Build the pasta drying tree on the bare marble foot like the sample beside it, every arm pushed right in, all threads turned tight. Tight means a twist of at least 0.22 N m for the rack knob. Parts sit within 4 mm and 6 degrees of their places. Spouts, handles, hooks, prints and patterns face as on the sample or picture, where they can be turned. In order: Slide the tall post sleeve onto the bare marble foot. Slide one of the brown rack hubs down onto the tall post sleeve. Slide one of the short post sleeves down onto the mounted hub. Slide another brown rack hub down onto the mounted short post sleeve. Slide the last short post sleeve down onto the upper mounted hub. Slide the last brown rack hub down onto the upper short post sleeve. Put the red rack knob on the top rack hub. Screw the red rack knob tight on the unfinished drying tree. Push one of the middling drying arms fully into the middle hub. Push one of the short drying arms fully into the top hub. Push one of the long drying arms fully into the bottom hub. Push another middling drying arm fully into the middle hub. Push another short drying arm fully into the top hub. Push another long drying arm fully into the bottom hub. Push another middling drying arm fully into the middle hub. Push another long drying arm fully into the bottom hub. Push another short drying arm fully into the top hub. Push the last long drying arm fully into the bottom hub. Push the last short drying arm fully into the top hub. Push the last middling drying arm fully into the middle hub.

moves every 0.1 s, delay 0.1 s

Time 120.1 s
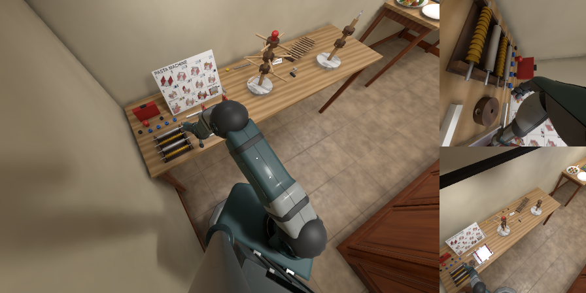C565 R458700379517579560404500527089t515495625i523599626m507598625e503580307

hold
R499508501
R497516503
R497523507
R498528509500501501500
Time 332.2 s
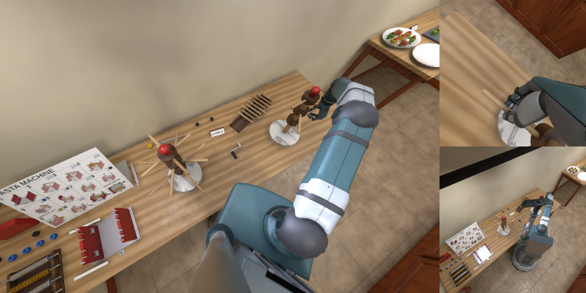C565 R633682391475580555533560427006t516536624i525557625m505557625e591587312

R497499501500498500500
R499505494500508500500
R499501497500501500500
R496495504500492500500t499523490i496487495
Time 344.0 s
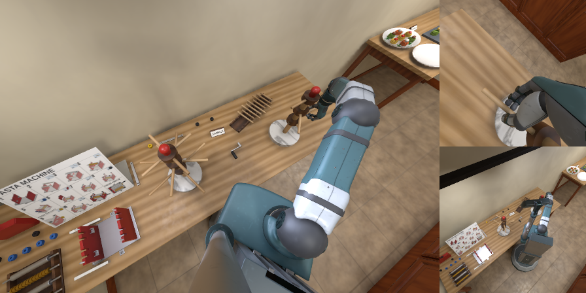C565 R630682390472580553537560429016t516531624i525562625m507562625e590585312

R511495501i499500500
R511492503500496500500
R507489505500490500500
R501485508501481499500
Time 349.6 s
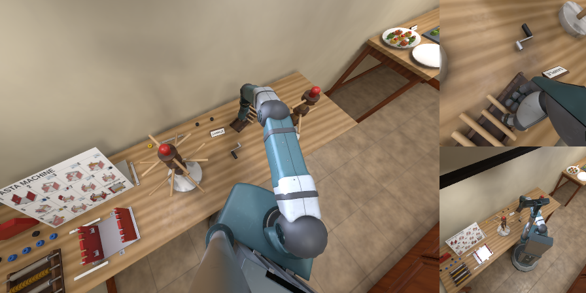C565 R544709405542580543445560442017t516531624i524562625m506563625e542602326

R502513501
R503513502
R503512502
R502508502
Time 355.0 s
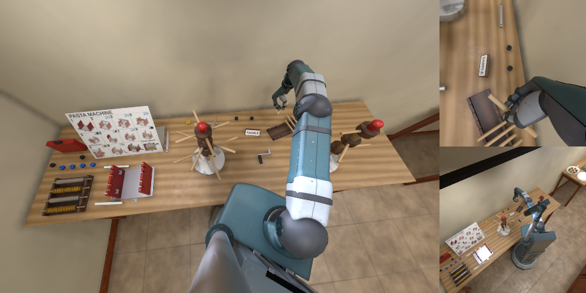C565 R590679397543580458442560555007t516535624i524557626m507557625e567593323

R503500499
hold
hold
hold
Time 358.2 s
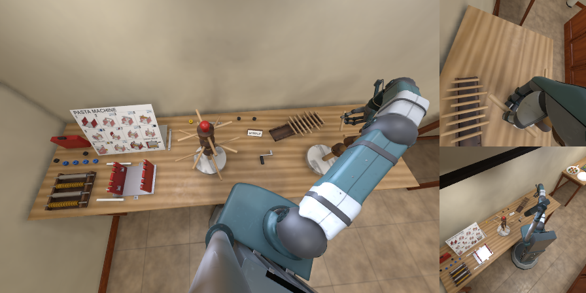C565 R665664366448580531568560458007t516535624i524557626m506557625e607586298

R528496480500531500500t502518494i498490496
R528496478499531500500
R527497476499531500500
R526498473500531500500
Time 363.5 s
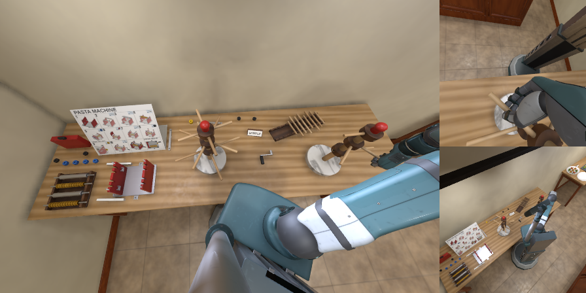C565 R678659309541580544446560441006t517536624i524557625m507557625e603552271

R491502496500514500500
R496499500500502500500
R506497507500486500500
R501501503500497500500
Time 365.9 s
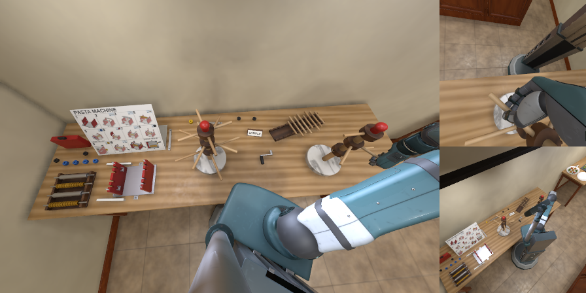C564 R676659310541580544445560442006t516536624i523557626m505557625e602552271

R493506498500511500500
R497500500500502500500
R504494505500489500500
R500499503500497500500
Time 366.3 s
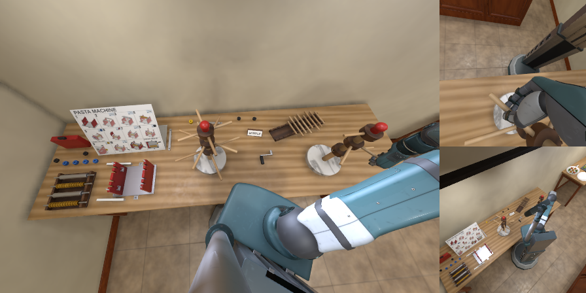C565 R676659310541580544445560442006t515536624i523557626m505557625e602552271

R493505498500510500500
R497501501500502500500
R504495506500489500500
R500499503500498500500
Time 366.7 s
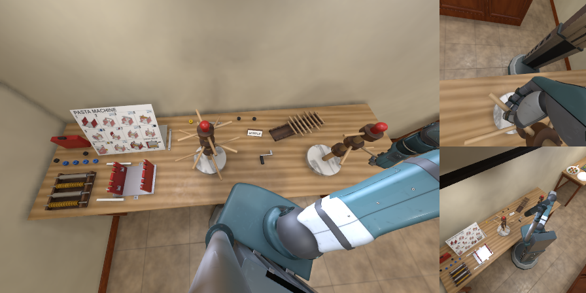C564 R676659310541580544446560442006t515536624i523557626m505557625e602552271

R493505497500510500500
R497500500500502500500
R504494505500490500500
R501499503500497500500
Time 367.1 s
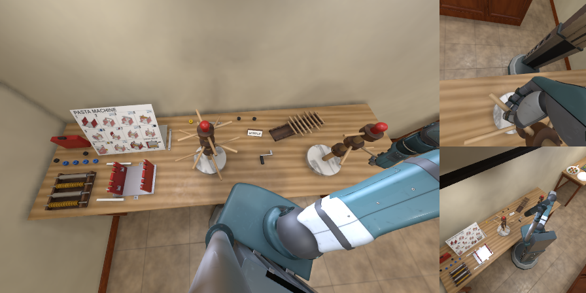C565 R676658311540580545447560440006t515536624i523557626m505557626e602552271

R494506498500509500500
R497501500500502500500
R503495505500490500500
R501499503500497500500
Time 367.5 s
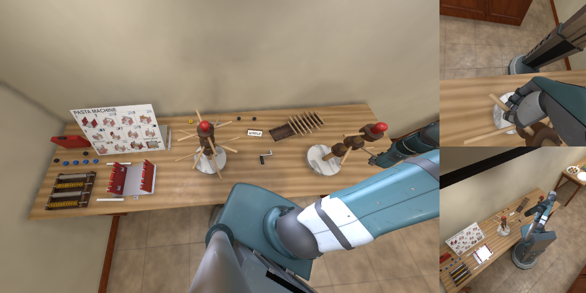C565 R676659310541580544445560442006t515536624i523557626m505557625e602552271

R494505498500509500500
R495502499500506500500
R500498502500497500500
hold
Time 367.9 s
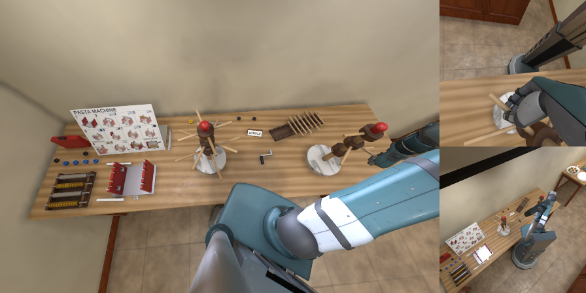C565 R675659310543580543443560444006t515536624i523557626m505557625e602551271

hold
R499500501500499500500
hold
Rt498523491m500488494
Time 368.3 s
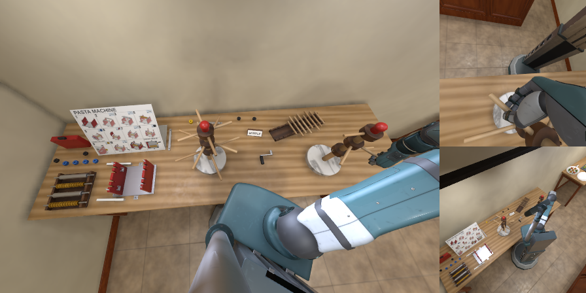C565 R676659310541580544445560442006t515536624i523557626m505557625e602552271

hold
R501499503500497500500
R501498504500496500500
R497501501500503500500
R493504498500508500500
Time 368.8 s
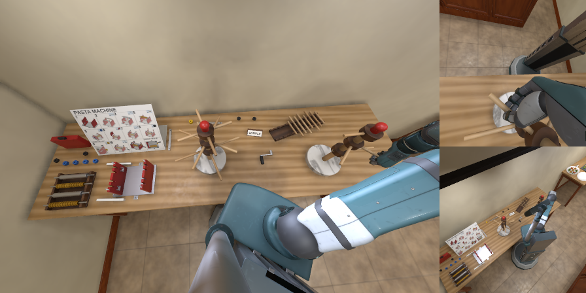C565 R676659311540580545446560441006t515536624i523557626m506557625e602552271

R497501501500500500500
R502496506500491500500
R499499503500498500500
R494504499500508500500
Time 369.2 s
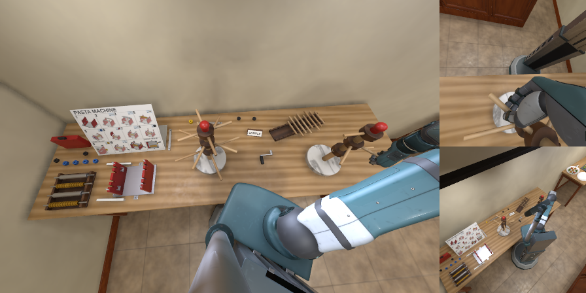C565 R676659311540580545447560441006t515536624i523557626m506557625e601552271

R497501501500501500500
R502496505500492500500
R499499503500498501500
R494504499500507501500
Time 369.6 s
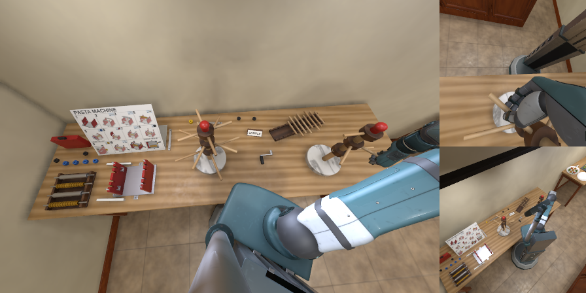C565 R676659311540580545447560441006t515536624i523557626m506557625e601552271

R497501501500501500500
R502496505500492500500
R499500503500498500500
R494504499500507500500
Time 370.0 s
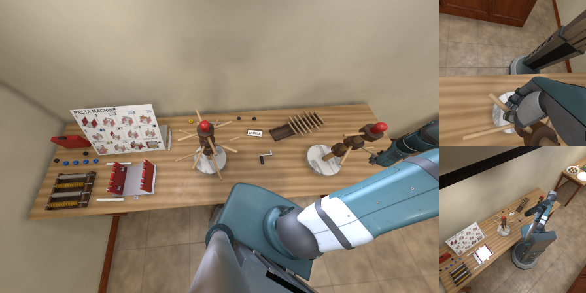C565 R675659311540580545446560441006t514536624i523557626m506557625e601552272

R497501501500501500500
R502496504500492500500
R499499503500498500500
R494504499500507500500
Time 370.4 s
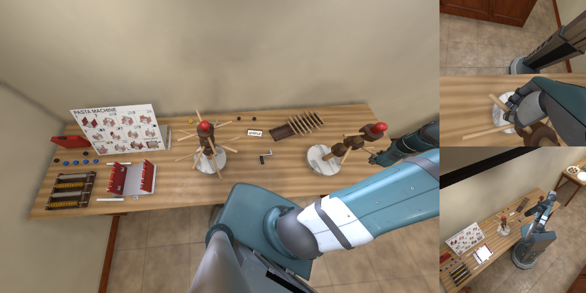C565 R675659312540580545447560441006t514536624i523557626m506557625e601552272

R497501501500501500500
R502496505500493500500
R499499503500499500500
R494504499500507500500
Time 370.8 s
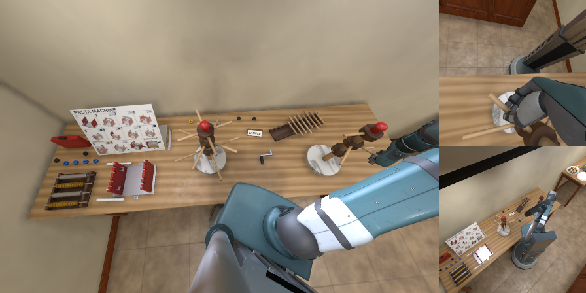C565 R675659312540580545446560441006t514536624i523557626m506557625e601552272

R497501501500501500500
R502497504500492500500
R499500502500498500500
R494503499500507500500t500523490
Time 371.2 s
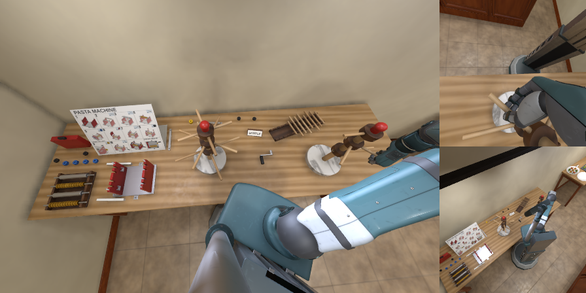C565 R675659312540580545447560441006t514536624i523557626m506557625e601552272

R497500501500501500500
R502497504500493500500
R499500503500498501500
R495503500500506501500
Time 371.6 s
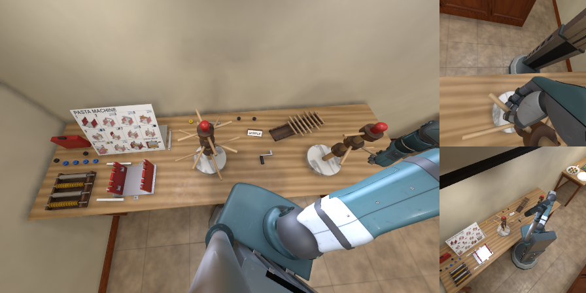C565 R675659312541580545446560441006t515536624i523557626m506557625e601551272

R497500501500501500500
R501497504500493500500
R499499502500498500500
R495503500500506500500
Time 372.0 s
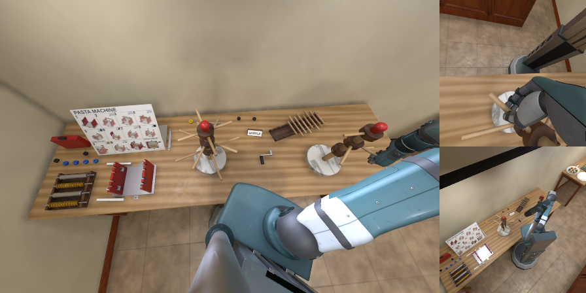C565 R675659312540580545446560441006t515536624i523557626m506557625e601552272

R497501501500501500500
R501497504500493500500
R499499503500498500500
R495503500500506500500
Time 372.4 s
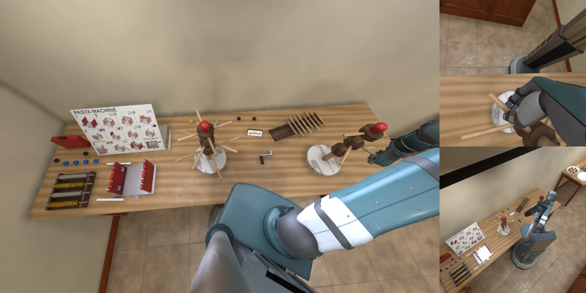C565 R674659312540580545446560441006t515536624i523557626m506557625e601551272

R497501501500501500500
R501497504500493500500
R499500503500498500500
R495503500500506500500
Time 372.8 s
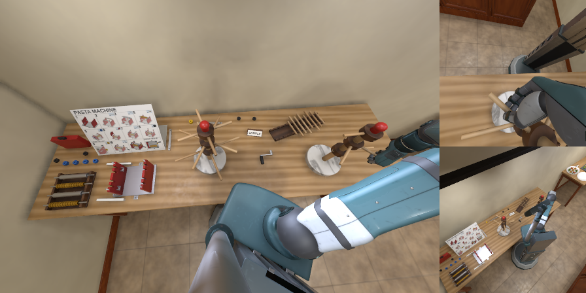C565 R674659312540580545447560441006t515536624i523557626m506557625e601551272

R497500501500501500500
R501497504500493500500
R500499503500498500500
R496503500500505500500
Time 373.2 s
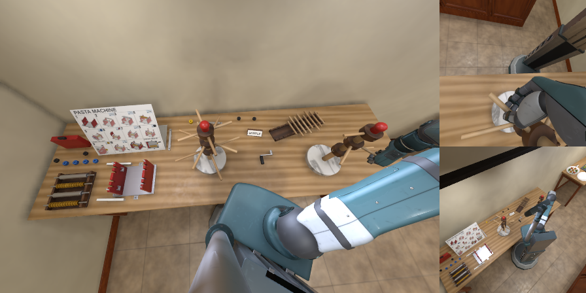C565 R674659312540580545447560441006t515536624i523557626m506557625e601551272

R496502500
R498499502500498500500
R500499503
hold
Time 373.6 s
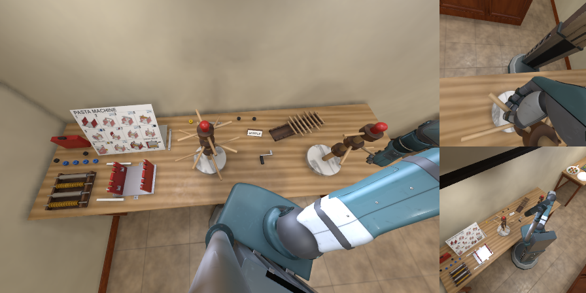C565 R674659312542580544445560442006t515536624i523557626m506557625e601551272

hold
hold
R499499503500498500500
R500499503500497500500
R497501501500501500500
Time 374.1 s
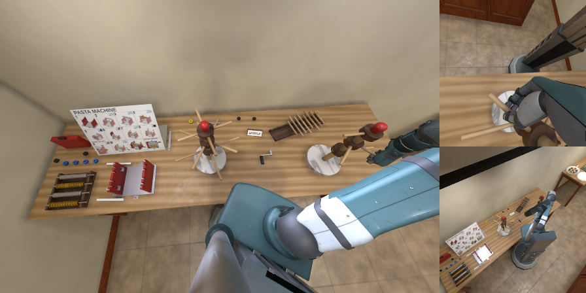C565 R674659312541580544446560441006t515536624i523557626m506557625e601551272

R495502500500505500500
R497500502500500501500
R501498504500494501500
R499500503500498500500
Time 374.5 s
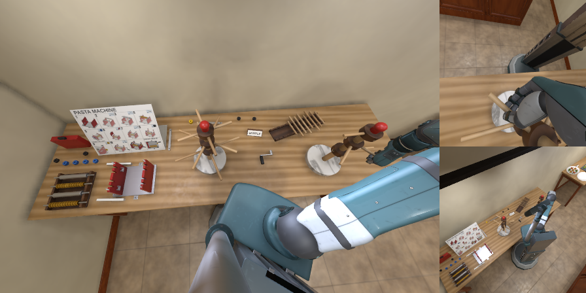C564 R674659312541580544445560442006t515536624i523557626m506557625e601551272

R495502500500505500500
R497500501500501500500
R501497504500494500500t501523491
R499500503500498500500
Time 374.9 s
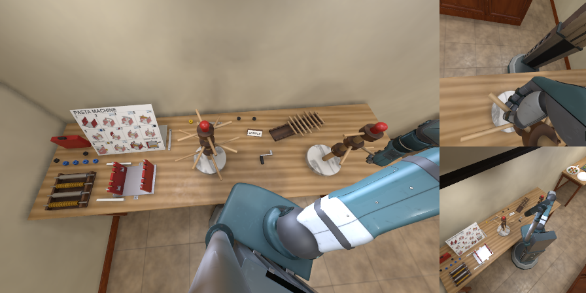C565 R674659312541580544445560442006t515536624i523557626m506557625e601551272

R495503501500505500500
R497500502500501500500
R500497504500494500500
R498500503500498500500
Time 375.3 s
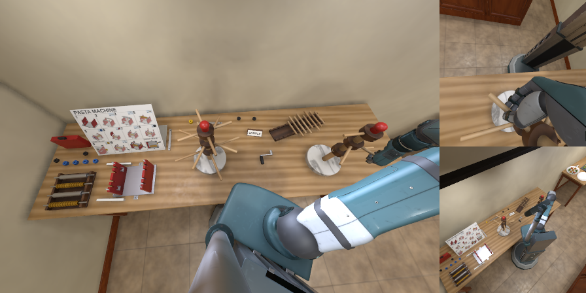C565 R673659313541580544445560442006t515536624i523557626m506557625e601551272

R495503500500505500500
R497500502500501500500
R501497504500494500500
R499499503500498500500
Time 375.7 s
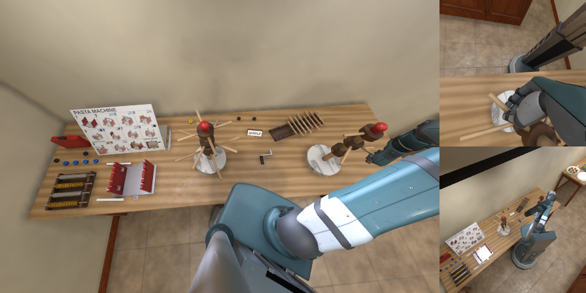C565 R673659313541580544446560442006t516536624i523557626m506557625e600551272

R496502501500505500500
R496502501500503500500
R498499502500498500500
hold
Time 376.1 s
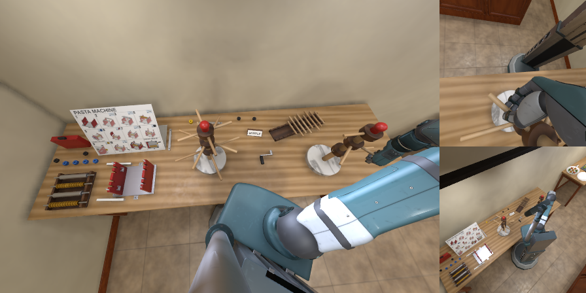C565 R673660313542580543444560443006t516536624i523557626m506557625e600551272

hold
hold
R500499503500498500500
R500499504500497500500
R497501502500501500500
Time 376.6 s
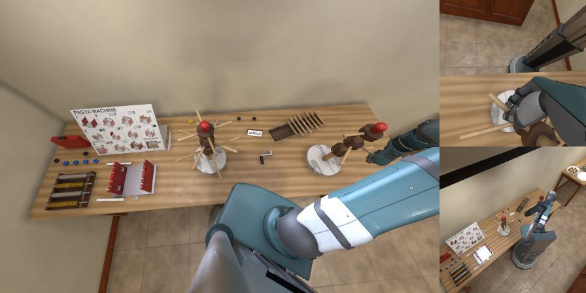C565 R673659313541580544446560441006t515536624i523557626m506557625e600551272

R495502500500505500500
R497500502500500500500
R501498504500494500500
R499499503500498501500
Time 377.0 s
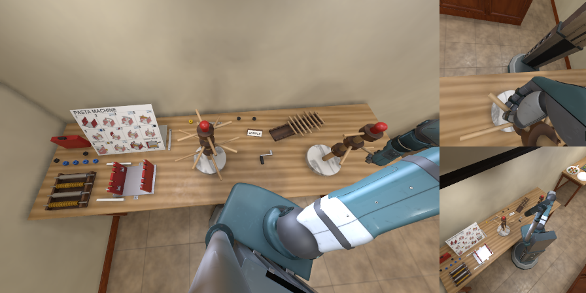C565 R673659313541580544446560442006t516536624i523557626m506557625e600551272

R495502501500505500500
R496502501500503500500
R498500502500498500500t499523491i499488495
R499499503
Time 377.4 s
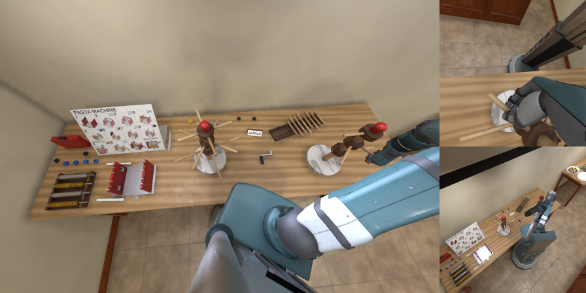C565 R673660313542580543444560443006t516536624i523557626m506557625e600551272

hold
hold
hold
R499499503500497500500
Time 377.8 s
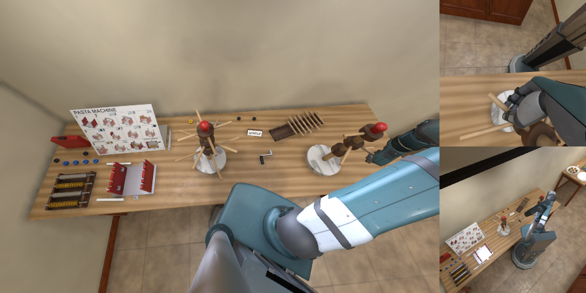C565 R673659313542580544445560442006t516536624i525556625m506557625e600551272

R500499503
R498501501500502500500
R495502499500505500500
R498500501500500500500
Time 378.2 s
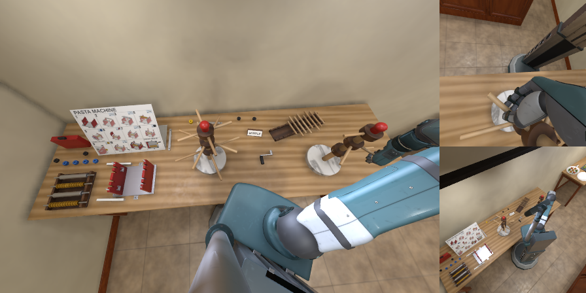C565 R673660313542580543444560443006t516535624i525556625m506557625e600551272

R501498504500494501500
R499500503500498500500
R496502500500505500500
R497501500500503500500
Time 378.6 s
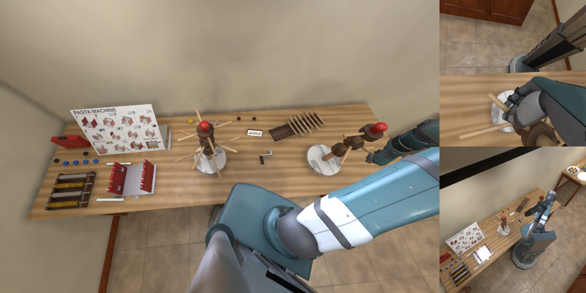C565 R673660313542580543444560443006t516535624i525556625m506556625e600551272

R499500502500498500500
hold
hold
hold
R500500502500497500500
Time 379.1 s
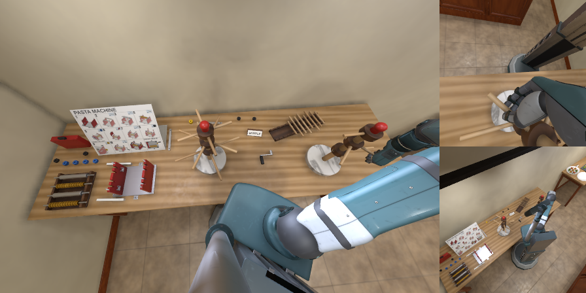C565 R673660313542580543445560443006t516535624i525556625m506556625e600551272

R502500502500496500500t499518493i497491496m499492496
Rt499506498i499497499m500497499
Rt500499500i500501500m500501500
R500500501500499500500t500497500i501503500m500503500
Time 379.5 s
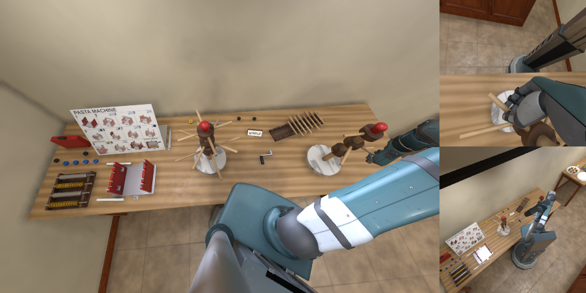C565 R674660313540580545447560441007t516535624i524557625m506557625e601551272

Rt500496500i501504500m500504500
hold
Rt500498500i500502500m500502500
Ri499502500m500502500
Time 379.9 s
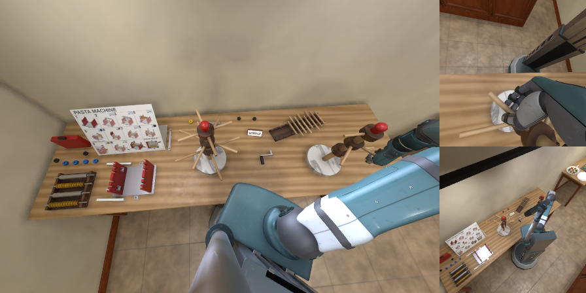C565 R674660313540580545447560440015t516531624i525561625m506561625e601552272

R500499499
R503497495t499500500i499501500
R505495490500499500500
R507492491500496501500
R508488495499491502500t500501500
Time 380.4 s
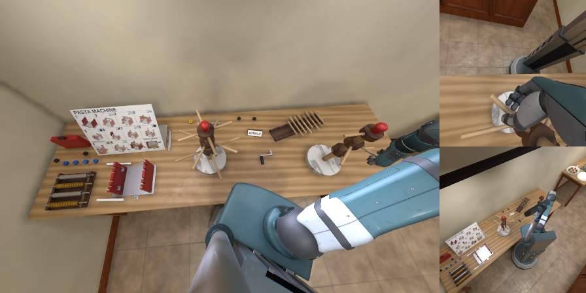C565 R675658311540580545447560440017t515531624i524562625m506562625e601551271

R508485502499481503500
R507483509499473503500
R506484513500470503500
R505487515500470503500
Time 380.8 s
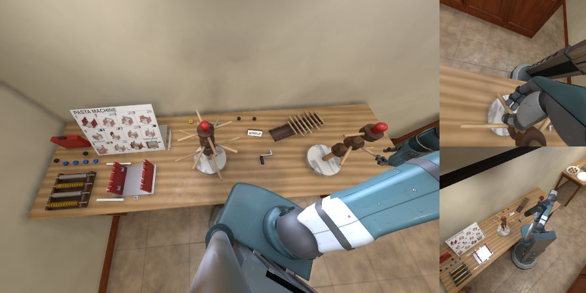C565 R678651313520582554467557425016t515531624i524562625m506562625e603553271

R504491517500470503500
R504494518501469502500
R503496519502469502500
R502497519502469502500
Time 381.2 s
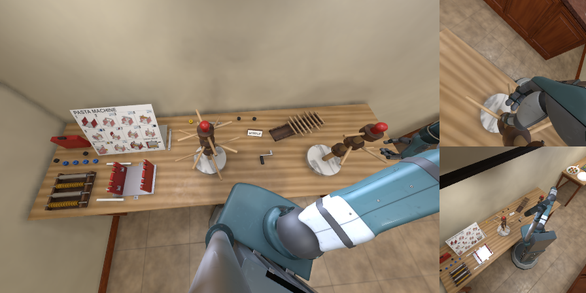C565 R678648319493582557498557418016t515531624i524562625m506562625e606556273

R501500519502469502500
R501503519502469501500
R500505519502470501500
R499506520502470501500
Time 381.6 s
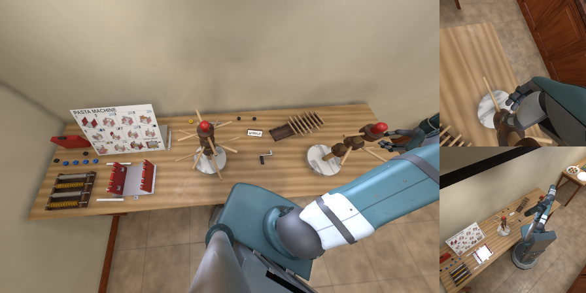C565 R678648327465580549534560427016t515531624i524562625m506562625e609564278

R498508520503469500500
R498509520503469500500
R496511519503469500500
R495513519503470500500
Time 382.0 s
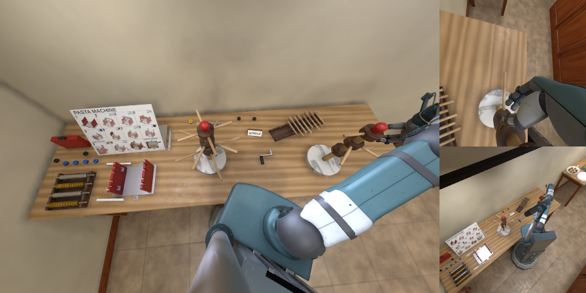C565 R676651336445578530562562452016t515531624i524562625m506562625e612572283

R493514519503470500500
R492515518502469499500
R491516518502469499500
R490517517502470499500
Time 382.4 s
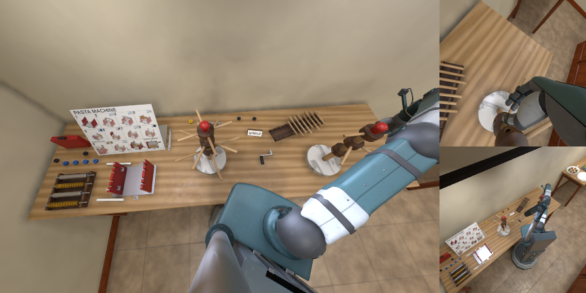C565 R673658344437577501577563493016t515531624i524562625m506562625e613583290

R488517516502470499500
R486517516502469499500
R484517516501469500500
R483516515501470500500
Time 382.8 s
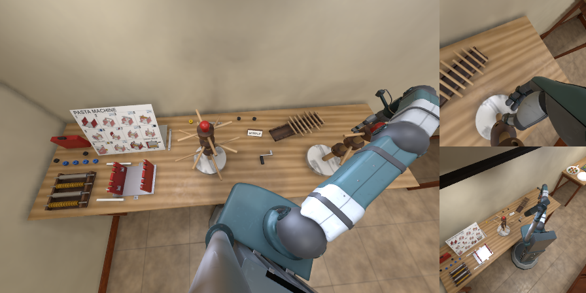C565 R668665349442578478574562526016t515531624i524562625m506562625e612588294

R483516514501470499500
R482515513501469499500
R480514512501469500500
R480513512501470500500
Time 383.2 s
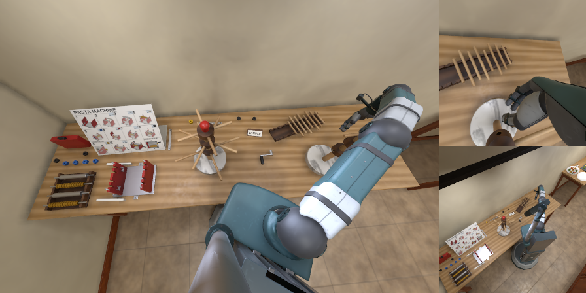C565 R661672355458579455553561558016t515531624i524562625m506562625e608591300

R479513512500469500500
R479512511500469500500
R479511510500470500500
R479509510500470500500
